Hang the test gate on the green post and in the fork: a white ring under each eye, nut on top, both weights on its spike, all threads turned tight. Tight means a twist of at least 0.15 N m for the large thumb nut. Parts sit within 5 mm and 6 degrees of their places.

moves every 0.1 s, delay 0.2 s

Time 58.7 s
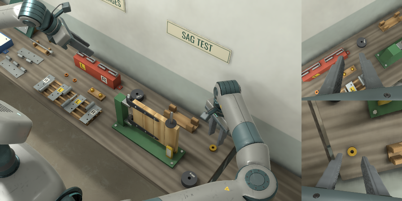C551 R560781427500600500453500588043e563708342 L443723489551582525544500410034e336703496

hold
R499499499
hold
R499504499
R499514499
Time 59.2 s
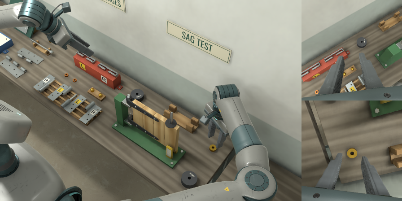C551 R560784427500600500453500588043e564710342 L443723489551582525544500410034e336703496

R499524499
R499531499
R499531499
R499526500
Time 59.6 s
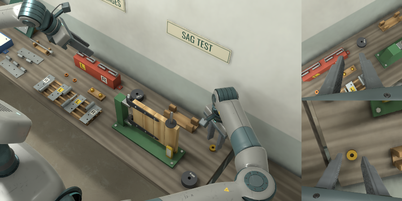C551 R560790427500600500453500588043e564713343 L443723489551582525544500410034e336703496

R500518499
R500510499
hold
hold
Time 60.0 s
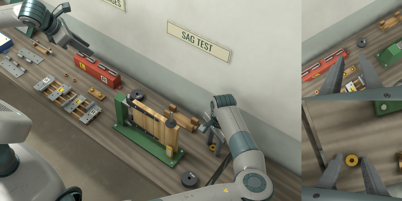C551 R559798427500600500453500588043e563716343 L443723489551582525544500410034e336703496

hold
hold
R499499499500500500460
R499499499500500500460
R499499499500500500461
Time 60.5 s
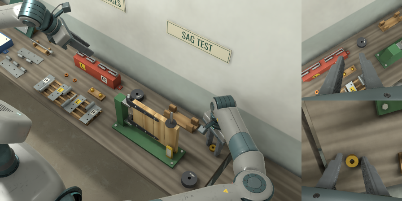C551 R560798427500600500453500588039e564717343 L443723489551582525544500410034e336703496

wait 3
R500489500
R499477500
R497460501500498500500
R493448502500496500500
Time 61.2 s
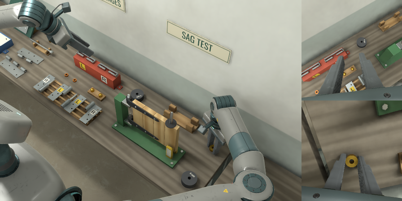C551 R560797427500600500453500588027e564716343 L443723489551582525544500410034e336703496

R484441506500491500500e496469510
R475442511500486500500e494470515
R466450516500482500500
R460460518500478500500
